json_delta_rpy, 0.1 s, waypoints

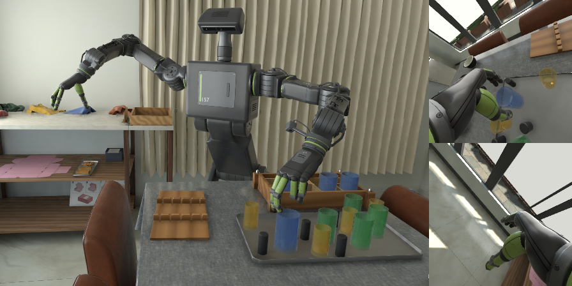R 356 -524 1007, 0 0 -100, 78 -63 0, 96, tips 15 -12 123, 21 106 124, 4 106 125, -13 107 122, -28 104 102. L 613 406 877, -1 -1 -100, -87 50 1, 71, tips 15 -4 124, 24 -90 125, 6 -89 125, -10 -40 66, -21 -39 59. Base. Camera 1437 520 1219, -91 -35 -24, -37 93 4

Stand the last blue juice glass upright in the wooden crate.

{"right": {"position": {"x": -0.4, "y": 0.1, "z": -0.1}, "rotation": {"roll": 0.1, "pitch": 0.0, "yaw": -0.1}, "thumb": {"thumb_x": -0.1, "thumb_y": 0.0, "thumb_z": 0.0}}, "left": {"position": {"x": 9.3, "y": 2.6, "z": -4.2}, "rotation": {"roll": 0.4, "pitch": -0.8, "yaw": 0.5}, "grip": 0.75, "thumb": {"thumb_x": 0.1, "thumb_y": 0.3, "thumb_z": 0.0}, "index": {"index_x": -0.1, "index_y": -0.6, "index_z": -0.1}, "middle": {"middle_x": -0.1, "middle_y": -0.5, "middle_z": 0.0}, "ring": {"ring_x": 0.0, "ring_y": -0.1, "ring_z": -0.4}, "little": {"little_x": 0.8, "little_y": 0.6, "little_z": 0.2}}, "base": {"forward": 0.2, "left": 0.2, "turn_left": 0.0}}
